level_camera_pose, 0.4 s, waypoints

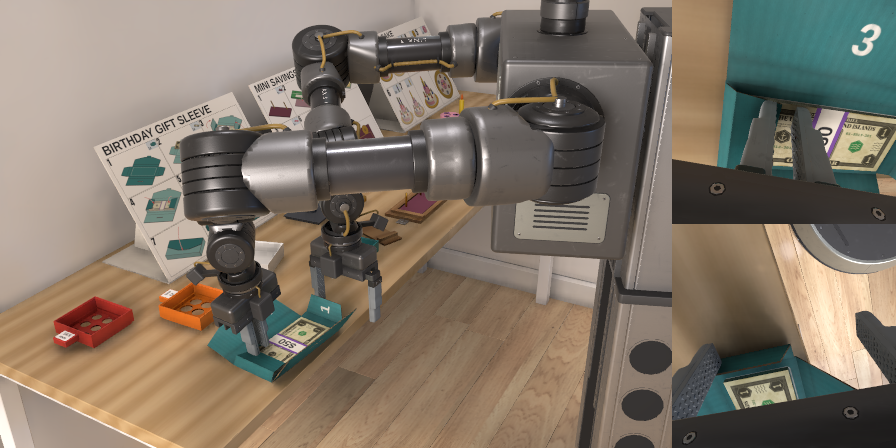R -6 699 1123, 3 100 0, 80 -2 -61, 110. L -156 713 1030, 10 99 14, 59 -17 79, 14. Base. Camera 736, -2 43 90, 100 4 0
R499675531503600500580498439110 L461678507510599514559483579014 B500500500

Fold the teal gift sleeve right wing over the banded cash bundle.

R497679530503600500580497440110 L461681507510599514559483579015
